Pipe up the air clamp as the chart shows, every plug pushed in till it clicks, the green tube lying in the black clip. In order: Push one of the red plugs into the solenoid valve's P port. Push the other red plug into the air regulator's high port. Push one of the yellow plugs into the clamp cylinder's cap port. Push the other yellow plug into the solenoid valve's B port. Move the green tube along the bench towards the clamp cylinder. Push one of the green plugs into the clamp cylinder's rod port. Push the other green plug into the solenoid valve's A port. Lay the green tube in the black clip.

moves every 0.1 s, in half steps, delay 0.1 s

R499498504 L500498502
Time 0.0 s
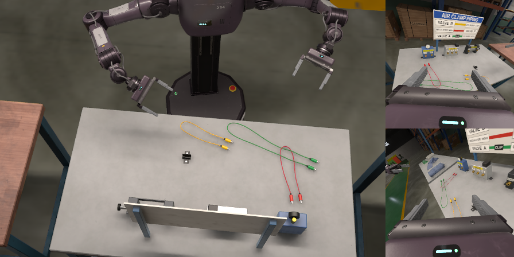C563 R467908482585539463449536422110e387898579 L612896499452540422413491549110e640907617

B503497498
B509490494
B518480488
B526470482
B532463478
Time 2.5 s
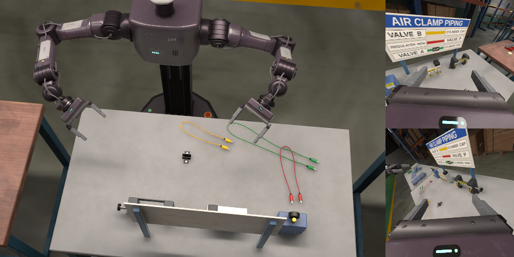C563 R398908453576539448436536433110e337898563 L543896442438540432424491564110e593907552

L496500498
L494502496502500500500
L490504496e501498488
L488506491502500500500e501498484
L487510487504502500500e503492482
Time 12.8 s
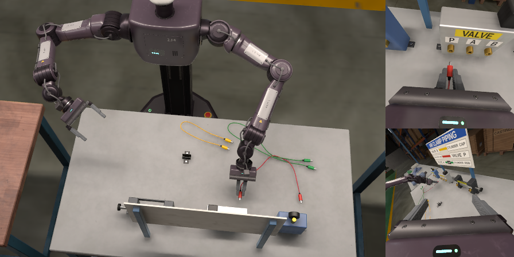C563 R398908452576539448436536433110e338899563 L547974405493576435401500510013e586897514

hold
L499496488
L499492474
L497492470
L497496472
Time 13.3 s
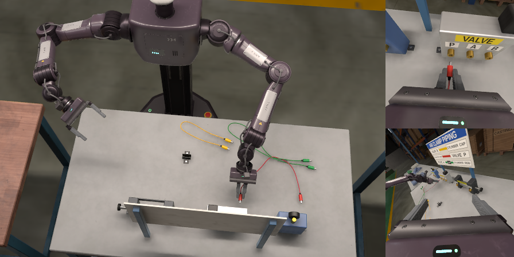C563 R398908452576539448436536433110e338899563 L547973401493576435401500510013e584898512

L497498478
L499498484
L499500486498500500500
L499500482
L497498476496500500500
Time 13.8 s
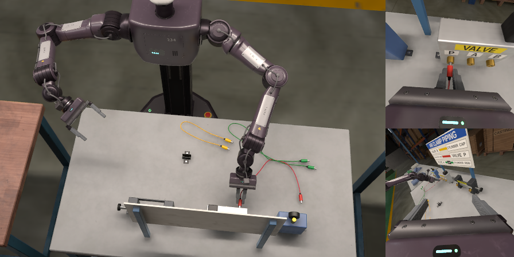C563 R398908453576539448436536433110e338899563 L546974395493576435401500510013e580900507

L497498472
hold
L499498482494500502500
L501496482494500502500
hold
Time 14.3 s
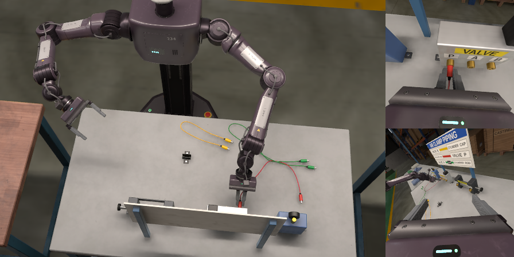C563 R398908453576539448436536433110e338899563 L546974394493576435401500511013e579900505

L501496484
L500498496496500500500
L502498508498500500500
L500498510
hold
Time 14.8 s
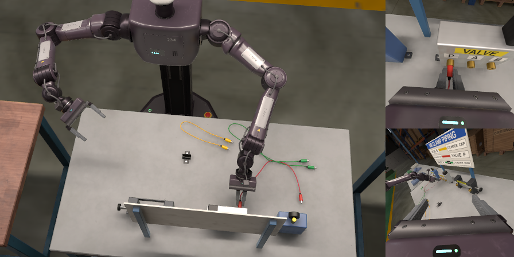C563 R398908452576539448435537433110e338899563 L546974394493576435401500511013e580900506

hold
hold
L500498508502500500521
hold
hold
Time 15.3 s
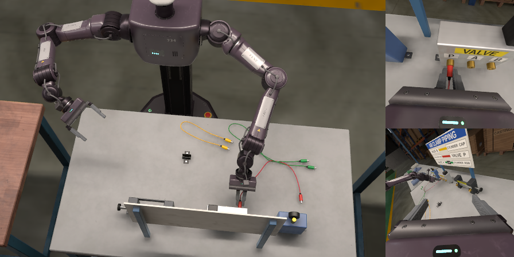C563 R398908452576539448435536433110e338899563 L546974394493576435401500510013e580900506

hold
hold
hold
L502496504
L501478514
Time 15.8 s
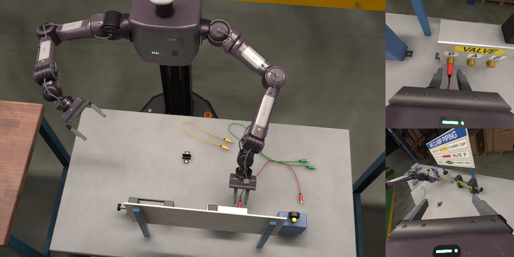C563 R398908453576539448436536433110e338899563 L546974395493576435401500510034e580900507

L509458526498498500500
L534452537
L564456541498496500500
L587478532
L599502518500498502500
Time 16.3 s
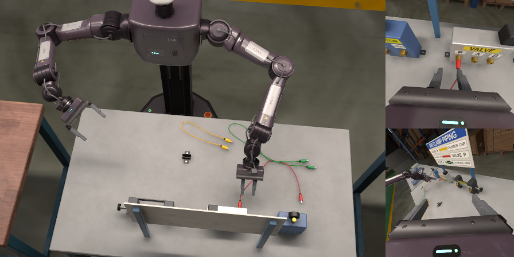C563 R398908453576539448436536433110e338899563 L556964403495575434400500508034e587894516

L606512511500496502500
L606512510498496500500
L606514512498496500500
L604514512
L604518512500496500500
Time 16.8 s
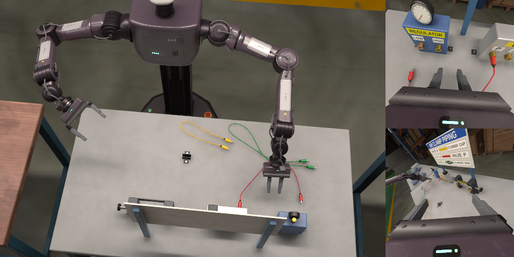C563 R398908452576539448435536433110e338899563 L585968406496574433400499505034e592892524

L602524512
L594530512498496500500
L586532512
L566524509498498498500
L542516508
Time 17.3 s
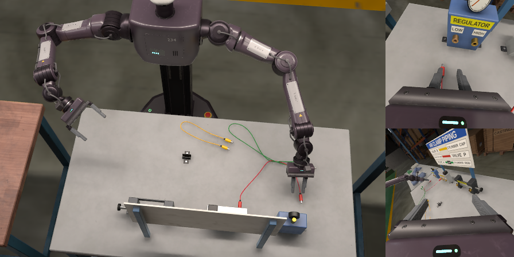C563 R398908452576539448435536433110e338899563 L612975408498574433400499502034e591895523

L520506505
L504500502500498500500
hold
hold
hold
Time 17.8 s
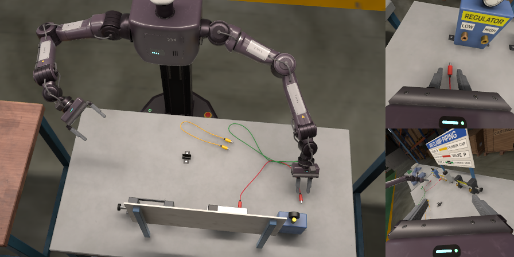C563 R398908452576539448435536433110e338899563 L616977409499574433400500501034e590896521

hold
L498496504
hold
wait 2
L496512496500498500500
L495524488500496500500
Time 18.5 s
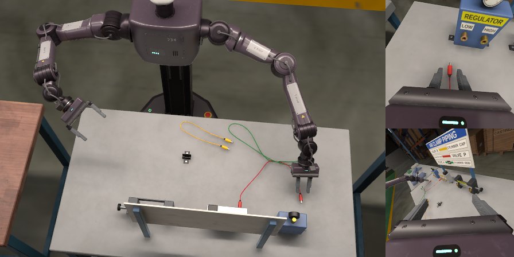C563 R398908452576539448436536433110e338899563 L616977409499574432400500501034e590896522

L497530488500496500500
L498528492
L498522496
L498518498
hold
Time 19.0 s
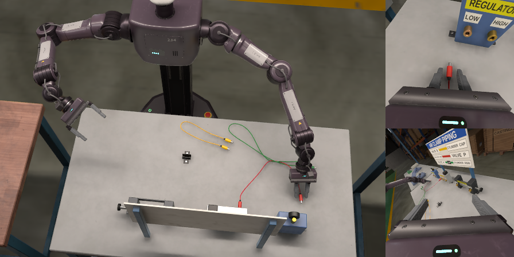C563 R398908452576539448435536433110e338899563 L615985406501574433400499499034e586901516

L498500502
hold
L498500502500500500466
hold
hold
L496500502500500500500
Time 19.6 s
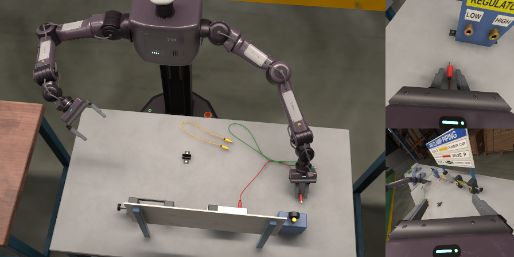C563 R398908452576539448436536433110e338899563 L616986406501574433400500498022e585902515

hold
hold
hold
hold
L498474500500502500500
L494448502500504500500
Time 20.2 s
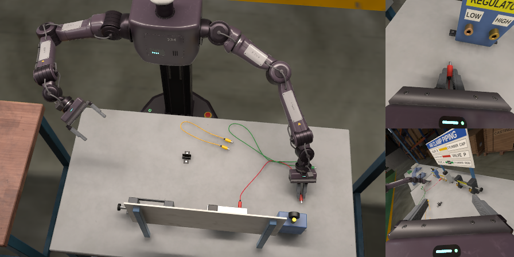C563 R398908452576539448436536433110e338899563 L615986406501574433400500498013e585902515

L486422505500506500500
L470414511500508500500
L441434518500508500500
L415466518500510500500
L418502497500510500500e498494500
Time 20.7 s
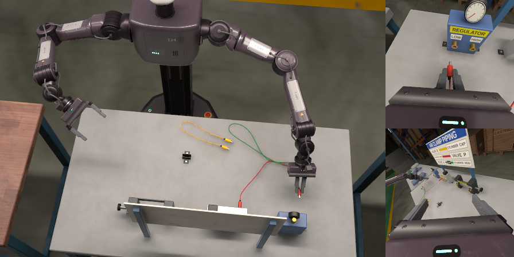C563 R398908453576539448435536433110e338899563 L608969407497574433400500504013e592893524

L435526473500508502500
L459530464500506502500
L483526471500504500500
L495512486
hold
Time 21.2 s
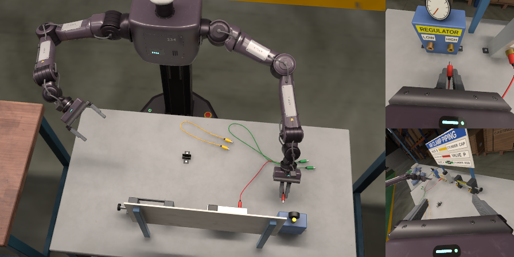C563 R398908452576539448435536433110e338899563 L593974401492574433401500511013e588895518

hold
hold
hold
L499496484
L497494470
